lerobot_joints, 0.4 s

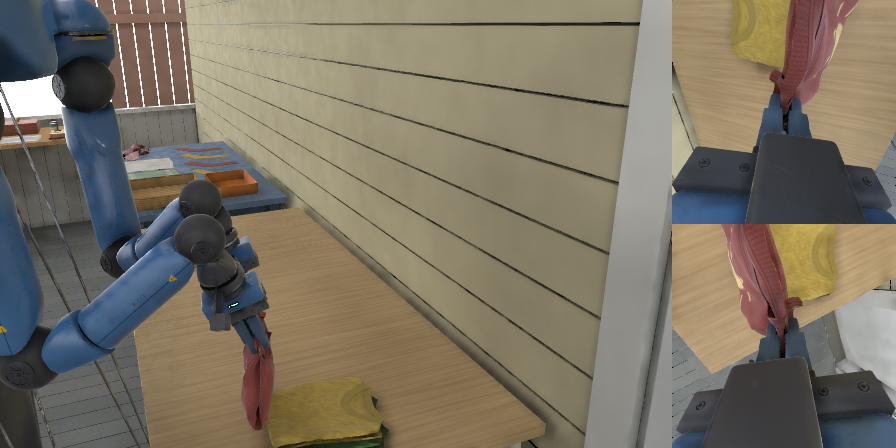R joints -8 -2 130 13 -109 -87, 439 -118 241, 29 25 -92, 93 15 33, 10. L joints -38 3 126 -14 -113 -48, 411 20 241, 34 1 -94, -92 -19 -34, 9. Torso joints 777. Base. Camera 579 -1006 753, 0 95 -33, 100 -1 -3
{"right_j1.pos": -7.7, "right_j2.pos": -1.7, "right_j3.pos": 130.3, "right_j4.pos": 12.8, "right_j5.pos": -109.0, "right_j6.pos": -87.0, "right_grip.pos": 10, "left_j1.pos": -38.0, "left_j2.pos": 2.6, "left_j3.pos": 126.2, "left_j4.pos": -13.8, "left_j5.pos": -112.7, "left_j6.pos": -47.9, "left_grip.pos": 10, "t1.pos": 776.6, "forward.pos": 0.0, "left.pos": 0.0, "turn_left.pos": 0.0}

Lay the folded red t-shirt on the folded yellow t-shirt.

{"right_j1.pos": -8.0, "right_j2.pos": -1.6, "right_j3.pos": 130.4, "right_j4.pos": 12.6, "right_j5.pos": -109.1, "right_j6.pos": -87.0, "right_grip.pos": 7, "left_j1.pos": -37.8, "left_j2.pos": 2.4, "left_j3.pos": 126.5, "left_j4.pos": -13.7, "left_j5.pos": -112.6, "left_j6.pos": -47.7, "left_grip.pos": 3, "t1.pos": 776.6, "forward.pos": 0.2, "left.pos": -0.6, "turn_left.pos": 0.0}
